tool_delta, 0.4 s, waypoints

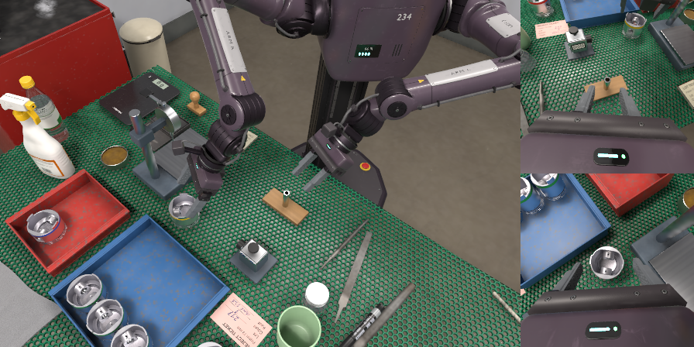R -171 766 526, -52 84 -17, -32 0 95, 94. L 115 751 570, -64 70 -31, -43 0 90, 45. Camera 852, 1 79 62, 100 -1 0

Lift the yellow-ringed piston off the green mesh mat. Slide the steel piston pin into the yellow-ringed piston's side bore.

R487499544500500500500 L503500545500500500500
